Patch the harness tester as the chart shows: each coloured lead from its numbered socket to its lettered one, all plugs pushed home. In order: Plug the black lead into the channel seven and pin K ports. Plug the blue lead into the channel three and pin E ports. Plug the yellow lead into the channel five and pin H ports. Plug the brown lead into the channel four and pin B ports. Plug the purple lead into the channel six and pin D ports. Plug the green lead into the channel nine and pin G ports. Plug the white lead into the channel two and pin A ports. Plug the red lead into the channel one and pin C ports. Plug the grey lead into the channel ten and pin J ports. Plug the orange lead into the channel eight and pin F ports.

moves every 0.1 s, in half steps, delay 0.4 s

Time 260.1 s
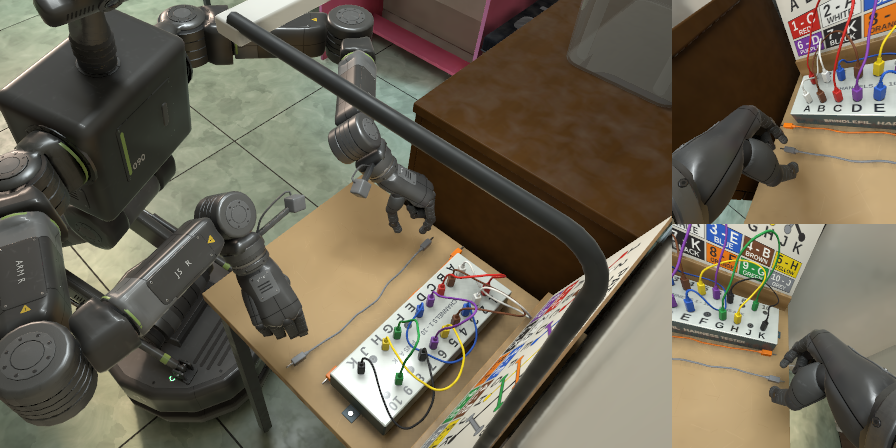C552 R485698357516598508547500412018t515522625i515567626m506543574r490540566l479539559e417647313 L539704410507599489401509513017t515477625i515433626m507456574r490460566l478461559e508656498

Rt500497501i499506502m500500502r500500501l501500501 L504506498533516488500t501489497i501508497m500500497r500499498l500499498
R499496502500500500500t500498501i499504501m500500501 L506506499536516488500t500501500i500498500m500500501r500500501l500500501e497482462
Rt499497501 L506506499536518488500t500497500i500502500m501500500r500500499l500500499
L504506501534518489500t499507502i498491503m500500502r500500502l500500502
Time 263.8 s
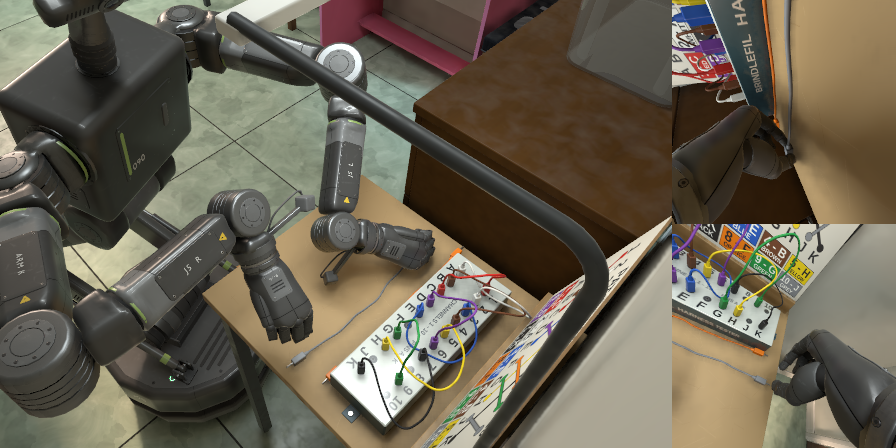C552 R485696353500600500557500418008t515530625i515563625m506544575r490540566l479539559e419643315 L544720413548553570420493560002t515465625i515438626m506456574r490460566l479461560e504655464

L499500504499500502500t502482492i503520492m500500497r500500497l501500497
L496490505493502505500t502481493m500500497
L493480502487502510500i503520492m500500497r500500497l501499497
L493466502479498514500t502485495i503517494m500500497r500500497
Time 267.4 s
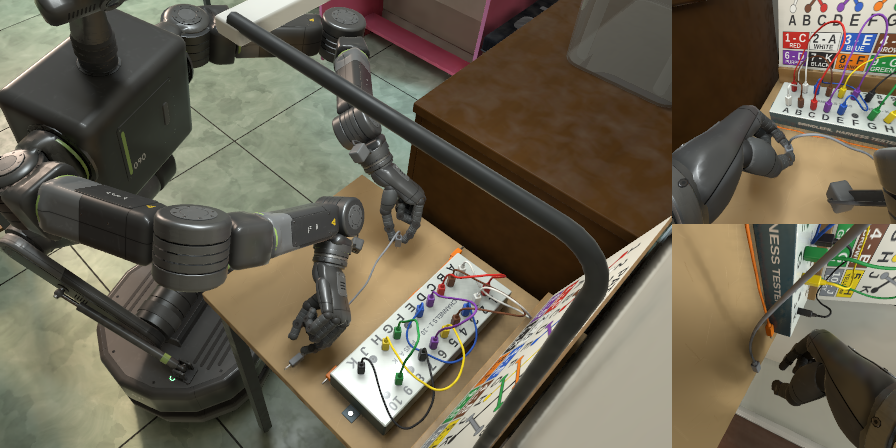C552 R487709353431554451562507421008t515530625i515563625m506544575r490540566l479539559e455638351 L532704406490585448402500518000t516463624i516440625m507455563r490457556l478458551e504666514

R498498499
hold
R498498496 L497498497
hold
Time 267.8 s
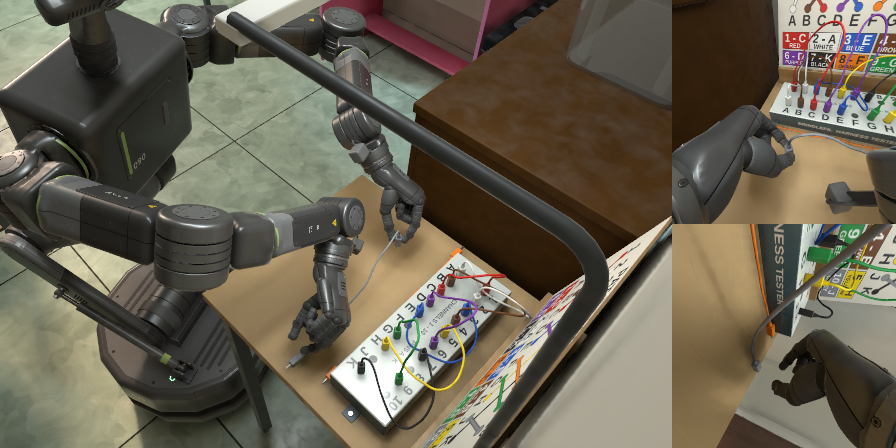C552 R487709353431553451562507422008t515530625i515563625m506544575r490540566l479539559e455638352 L532704406490585448402500518000t516463624i516440625m507455563r490457556l478458551e504666514

R497498497
L498498499
hold
hold
R496524499500492500500
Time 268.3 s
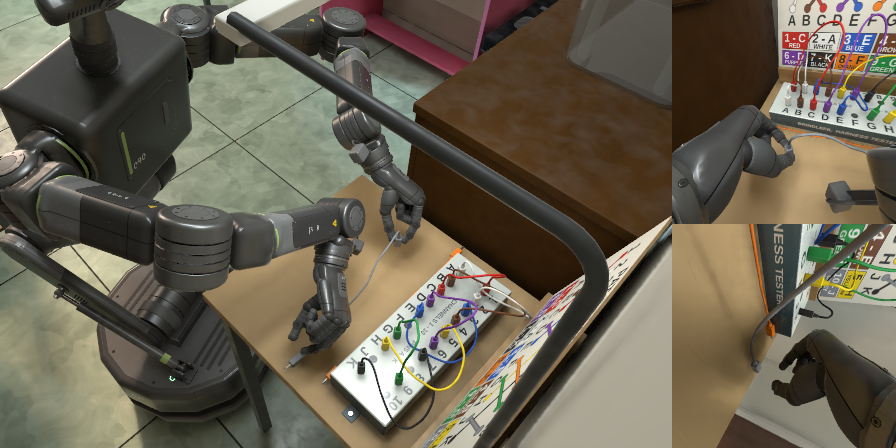C552 R487710353431553451562507422008t515530625i515563625m506544575r490540566l479539559e455639352 L532704405490585448402500518000t516463624i516440625m507455563r490457556l478458551e504666514

R491550498500486500500
R491550498
R496532499501496498500
R493516505500496497500
R490510510500494500500
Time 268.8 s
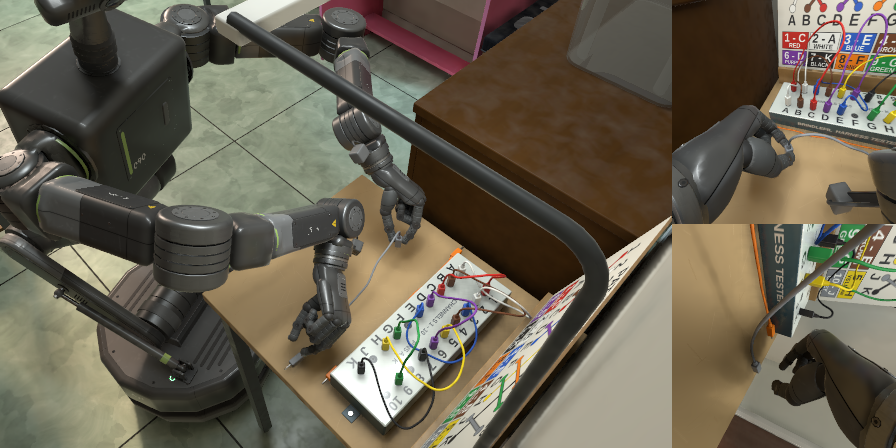C552 R487711353432553450563507423008t515530625i515563625m506544575r490540566l479539559e455639352 L532704405490585448402500518000t516463624i516440625m507455563r490457556l478458551e504666514

R490506510500494500500
R492504506500494500500
R495502503e502496504
R497500500e502496504
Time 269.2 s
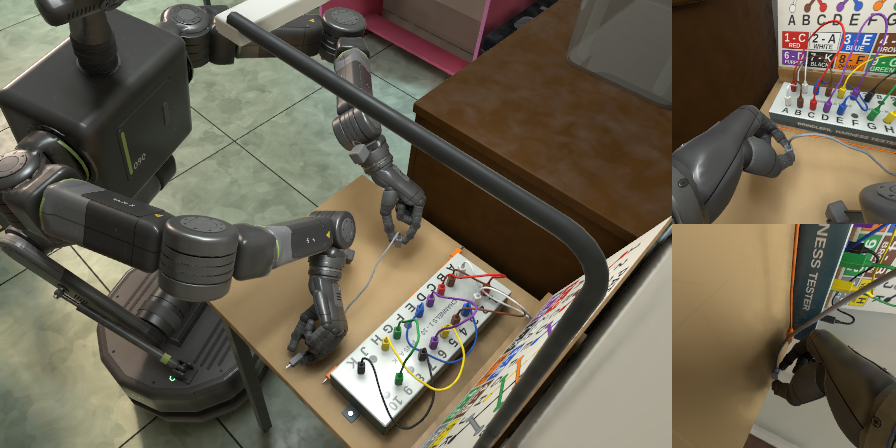C552 R486719353435554446567507426008t515530625i515563625m506544575r490540566l479539559e456644352 L532704405490585448402500518000t516463624i516440625m507455563r490457556l478458551e504666514

Re500498503
hold
hold
hold
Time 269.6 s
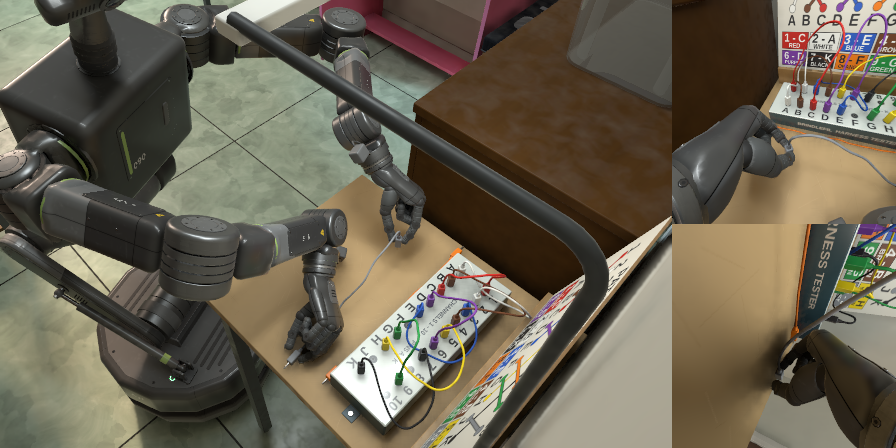C552 R485720354437553443570507429008t515530625i515564625m506544575r490540566l479539559e456644352 L532704405490585448402500518000t516463624i516440625m507455563r490457556l478458551e504666514

hold
R497500500501502498500t500506500i501495500
hold
Rt500506500i501494500
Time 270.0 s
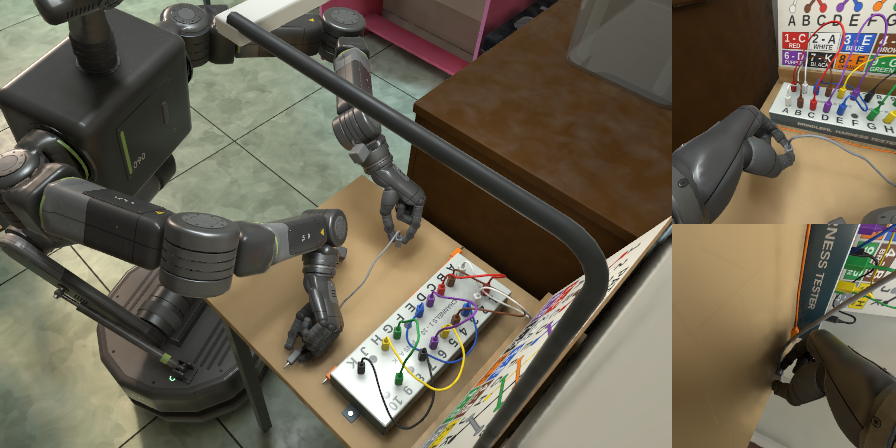C552 R485720354437553443570507429008t515530625i515563625m506544575r490540566l479539559e456644353 L532704405490585448402500518000t516463624i516440625m507455563r490457556l478458551e504666514

Rt500505500i501493500
Rt500505500
Rt501507498i502490497m500500499r500500499
Rt502514494i503483493m500500497r500500497l500500498
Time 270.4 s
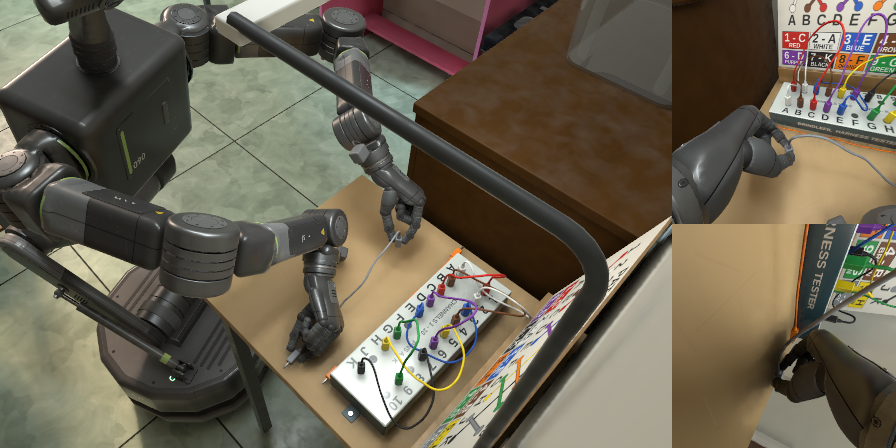C552 R485720354437554444569506428003t515535625i515562626m506544574r490540566l479539559e456644352 L532704405490585448402500518000t516463624i516440625m507455563r490457556l478458551e504666514

R496500499t502520491i504477490
R497490500507500495500t502519492i504479491m500500497r500500497l501500497
R497476503513500487500t502520492i504478491m500500497r500500497
R500460503518502478500t501517494i503481493m500500497r500500497l501500498 L497492495
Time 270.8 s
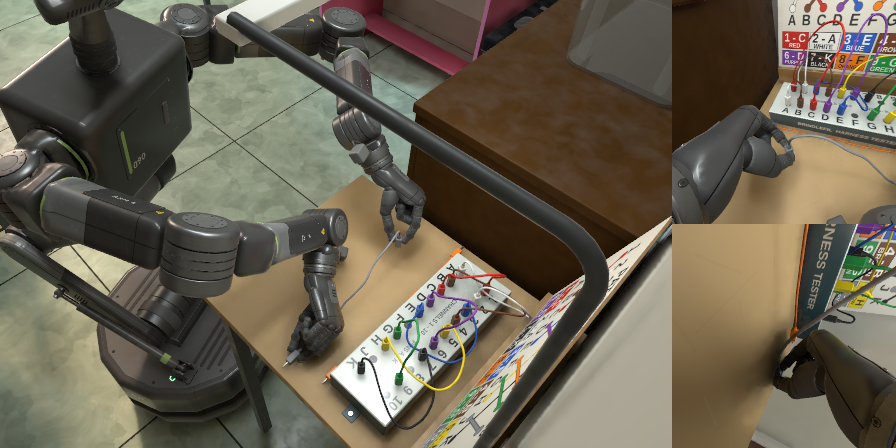C552 R485720354437554444569506428000t515537625i515560627m506544574r490540565l479539559e456644353 L532704405490585448402500518000t516463624i516440625m507455563r490457556l478458551e504666514

R504454501520506472500t501511497i502487496m500500497r500500497l500500498 L496488489
R509454495518512468500t501509497i502489496m500500497r500500497l500500498 L498482480
R513460490517516467500m500500497l500500498 L497480475
R514462489514520467500m500500497r500501497l500501498 L499478473
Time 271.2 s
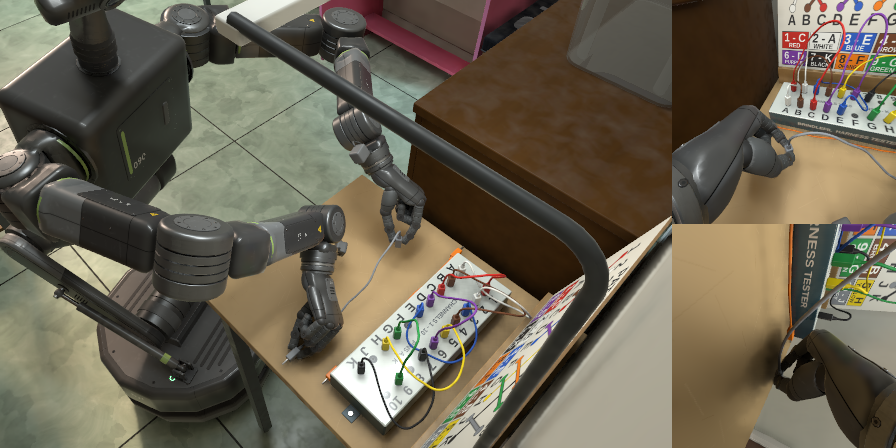C552 R485719355439558446570507429000t515538624i516559626m506544571r490540562l479539556e455641350 L532704405490585448402500518000t516463624i516440625m507455563r490457556l478458551e504666514

R514464489512520466500i502489497m500500497l500501498 L497478475
R514466489511518465500e475482474 L496478473
R514464489511518465500m500501498r499501499l500501499e475480477 L496478473
R514466489512520466500 L499478473
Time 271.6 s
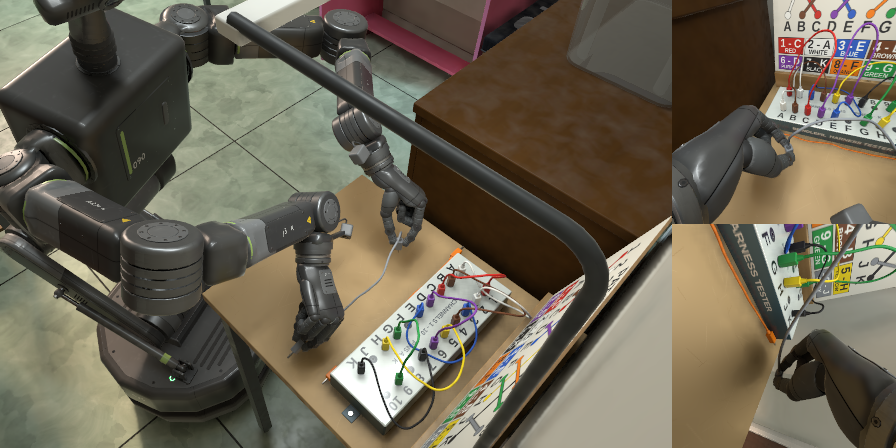C552 R488710354452578460564500423000t515537624i516559626m507544566r490540559l479539553e448635342 L532701401490585448402500518000t516463624i516440625m507455563r490457556l478458551e505665510

R516466490512520466500 L499476473
R514466489512518466500r500502499l500501499 L499476473
R514464489511518465500 L496478473
R513466487511518465500 L497476475
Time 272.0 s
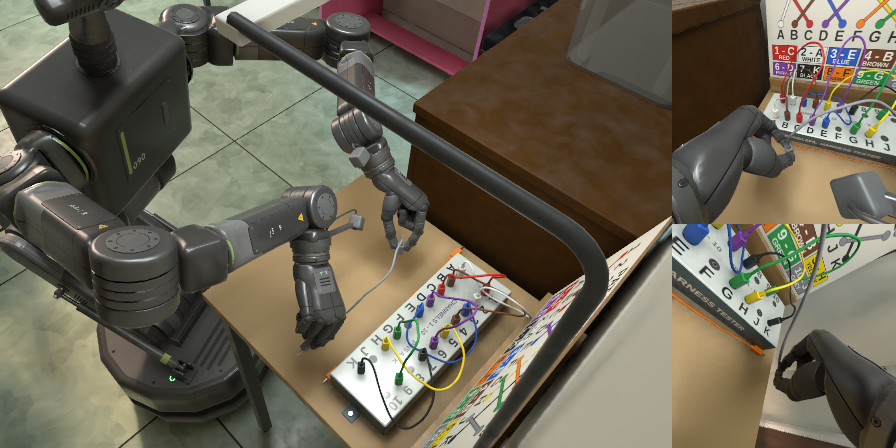C552 R492704352469591472552492415000t515537624i516559626m507545564r490541557l478541552e443631336 L531697396490585448402500518000t516463624i516440625m507455563r490457556l478458551e506663505

R513468490512518466500 L497476475
R513468490512518466500 L497476475e504482470
R513466490513518465500 L497478475
R513468490511518465500e479494485 L497478475
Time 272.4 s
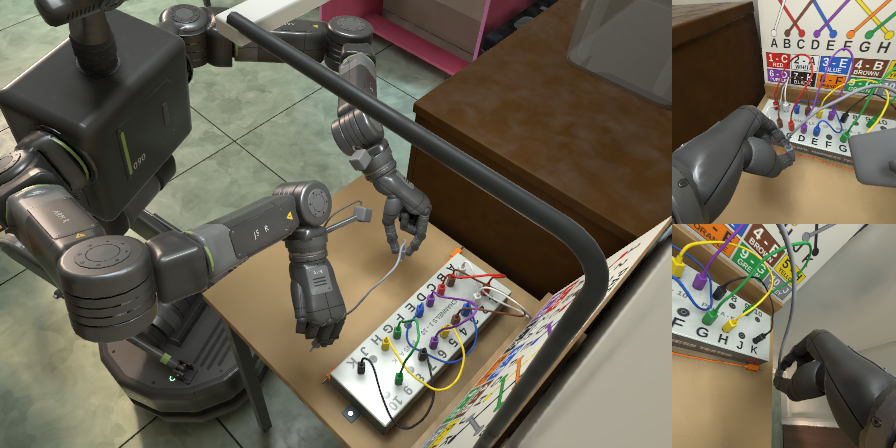C552 R496697351489598483538489408000t515537624i516559626m507545563r490543556l478542551e437629331 L531693390490585448402500518000t516463624i516440625m507455563r490457556l478458551e507662499

R513468490511520465500 L497478475
R515468491512520466500 L497478475
R515470491512518466500 L499476476
R513470493512518466500 L497476475501500498500
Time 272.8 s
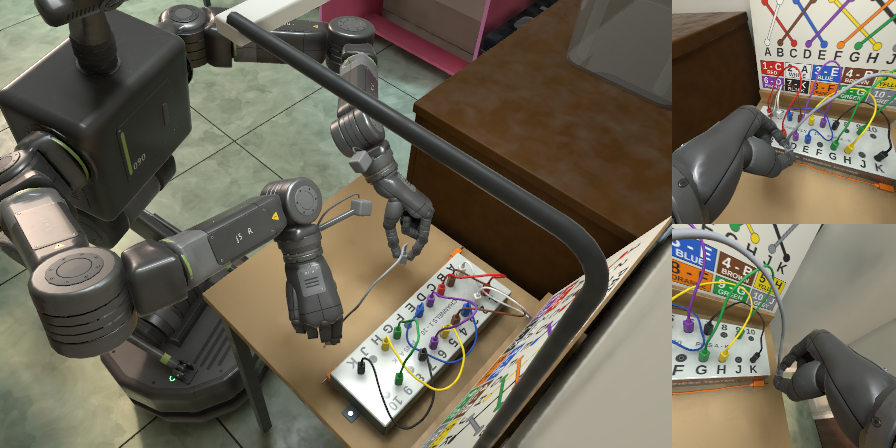C552 R500691348512599492523490403000t515537624i516559626m507545563r490543556l478542551e432629326 L531688385490585448402500518000t516463624i516440625m507455563r490457556l478458551e508659494

R515472491512518466500 L499478476
R525478479508516471500t502510497 L498482480
R539492465506512479500 L499486489
R555512452504506488500e507514501 L499492494
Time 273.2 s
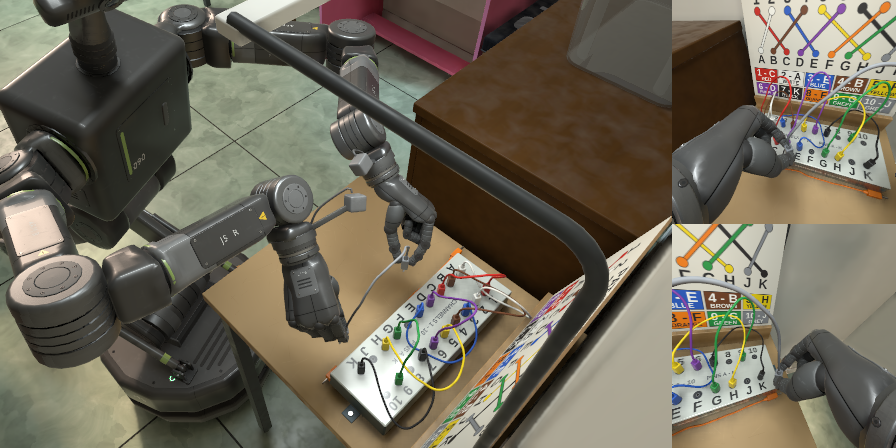C552 R505685347535594497507494400000t515537624i516559626m507545563r490543556l478542551e428628323 L531684379490585448402500518000t516463624i516440625m507455563r490457556l478458551e508656488

R561530444t502511497i501488496
R549552452t502513496i501486495
R530572470t502515495i502484494
R514568486t503517494i503482494
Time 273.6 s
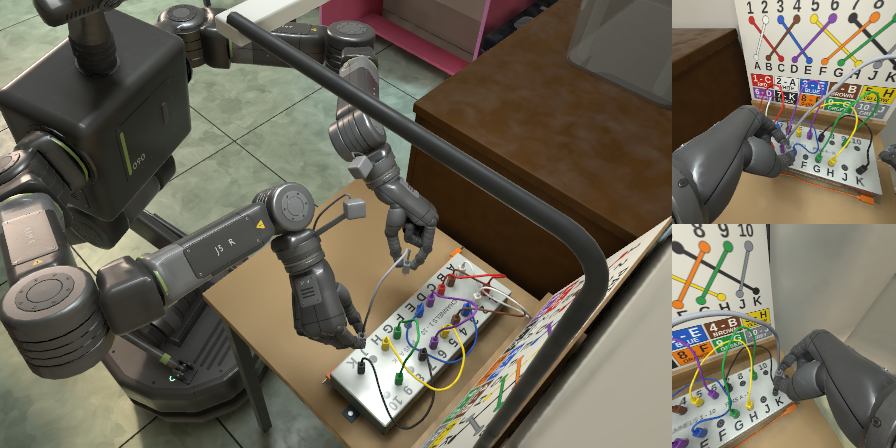C552 R512682341551586498496500400000t515537624i516559626m507545563r490543556l478542551e426631321 L531681375491586449402500518000t516463624i516440625m507455563r490457556l478458551e508654483

R503556493t503519493i504481493e512526502
R495536496t502517494i503483494
R493522497t501511497i501488496m500500499
Rt501509497i499489496
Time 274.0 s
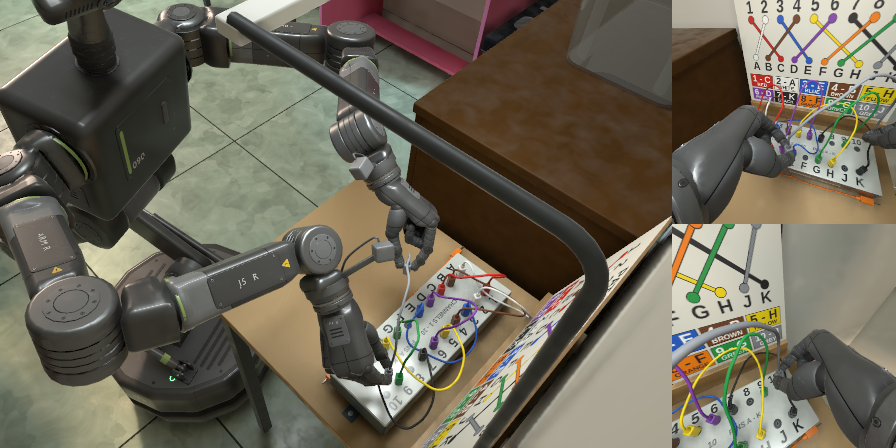C552 R521694332552585499496501400000t516537624i516559626m507545563r490543556l478542551e429637322 L531681375491586449402500518000t516463624i516440625m507455563r490457556l478458551e508654483

R497502500i501489496
Rt500511497i502488496
L499498502
hold
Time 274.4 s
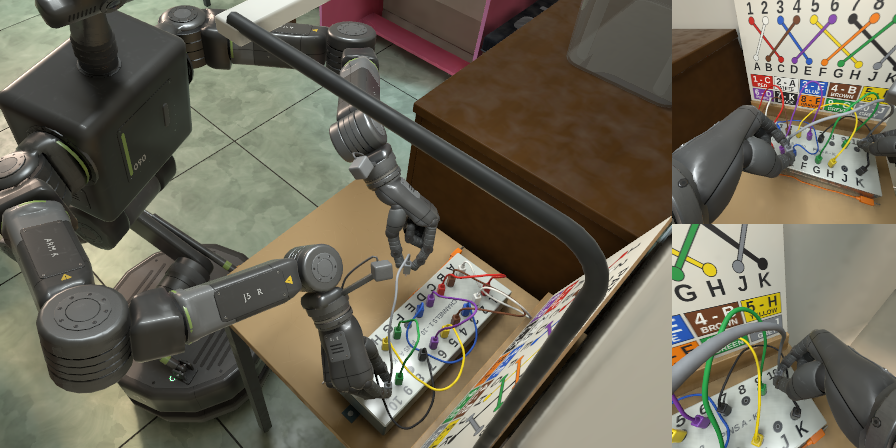C552 R521701331552585498496500400000t516537625i516559626m507545563r490543556l478542551e429641321 L531681375491586449402500518000t516463624i516440625m507455563r490457556l478458551e508654483

hold
hold
R499496504 L499496504t500491497i501508498
hold
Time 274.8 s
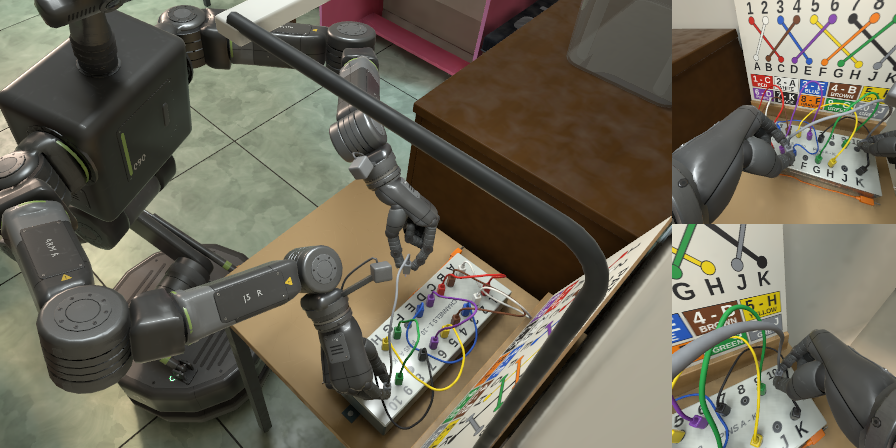C552 R521701331552585498496500400000t515537625i516559626m507545562r490543556l478542551e429641321 L531681375491586449402500518000t516463624i516440625m507455563r490457556l478458551e508654483

hold
L497498503
hold
hold
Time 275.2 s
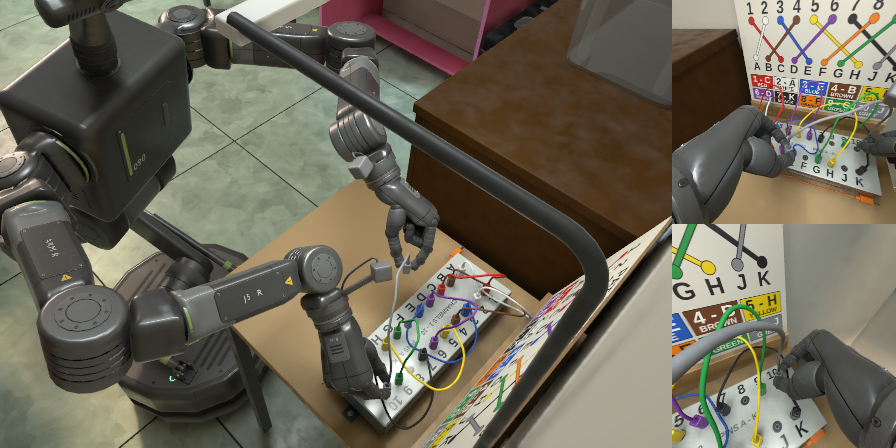C552 R521701331552585498496500400000t515537625i516559626m507545562r490543556l478542551e429641321 L531681375491586449402500518000t515463624i516440625m507455563r490457556l478458551e508654483

R497500503
R497504503
R497506503
R499508502
R499508502
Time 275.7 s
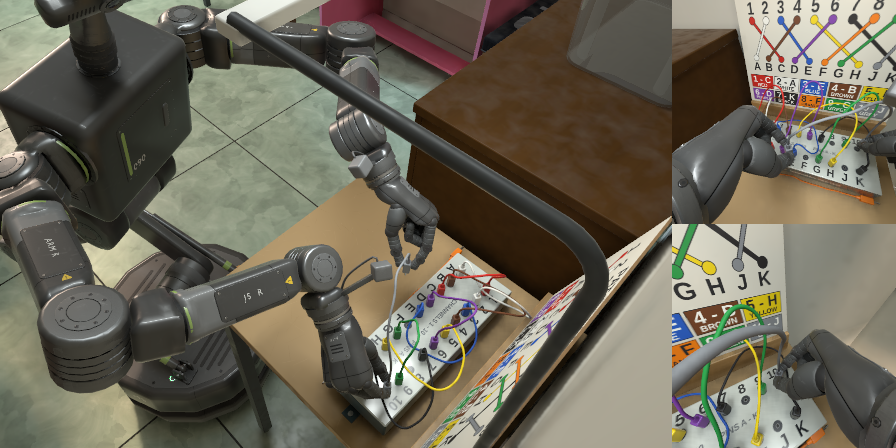C552 R521701331552585498496500400000t515537625i516559626m507545562r490543556l478542551e430641321 L531681376491586449402500518000t515462624i516440626m507455563r490457556l478458551e508654483

R499510502
Rt501513495i502486495
Rt501515495i503484495
Rt501517494i503482494
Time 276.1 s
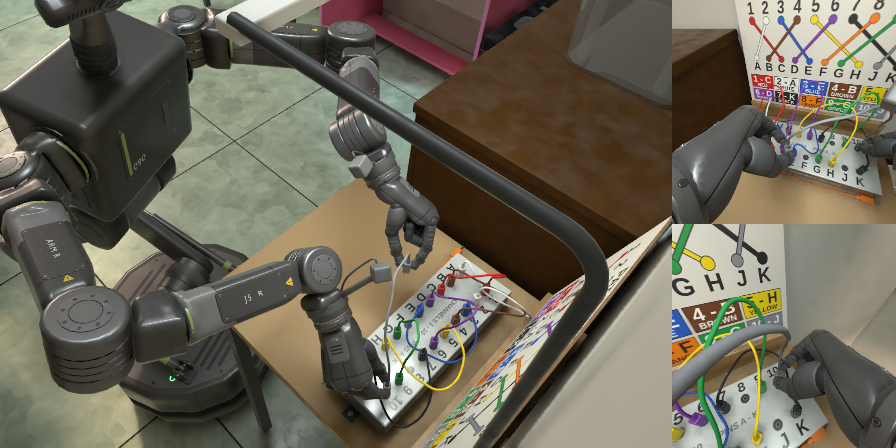C552 R521703331552585498496500400000t515537625i516559626m507545562r490543556l478542551e430642321 L531681376491586449402500518000t515462624i516440626m507455563r490457556l478458551e508654483

Rt501519493i503480492
Rt502521492i504478491
Rt502522492i504477491 Lt502492497
Rt502521492i502478491
